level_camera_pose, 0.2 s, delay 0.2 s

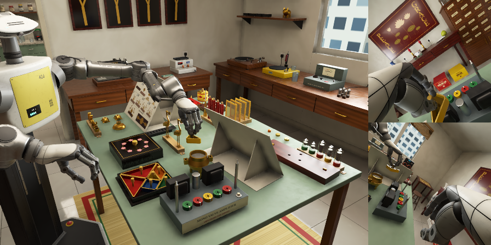R -296 473 679, 42 91 7, 89 -42 15, 27, tips 15 29 134, 25 72 136, 6 72 135, -11 73 131. L 21 509 1037, 19 94 -29, -53 34 78, 7, tips 17 -40 135, 25 -62 135, 6 -64 136, -11 -58 131. Base. Camera 784, -1 41 91, 100 2 0
R426618420542591507589458515027t500500500i500500500m500500500r500500500 L505627509519594471447534578007t500500500i500500500m500500500r500500500 B500500500

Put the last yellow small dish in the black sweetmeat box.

L502627507518594471450534579000t498495498i500502500m500502499
